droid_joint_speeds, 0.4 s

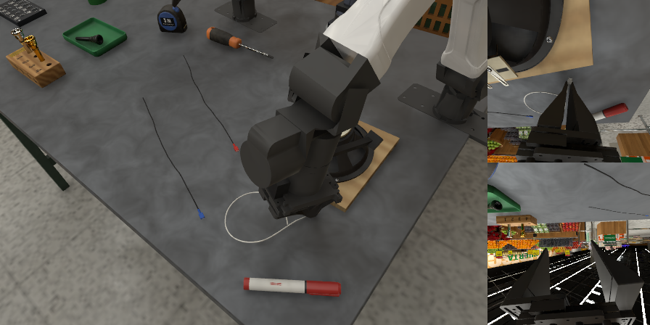R joints -10 -57 147 33 77 -18, 285 -313 144, 85 9 -52, -19 97 -14, 75. L joints 7 22 102 44 87 -12, 422 258 13, 20 -7 -98, 32 95 0, 6. Camera 675 442 515, -37 -52 -77, -73 67 -10

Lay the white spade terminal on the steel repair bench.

[0.00, 0.00, 0.00, 0.00, 0.00, 0.00, 0.00, 0.01, 0.00, 0.00, 0.01, -0.05, 0.00, 0.72]
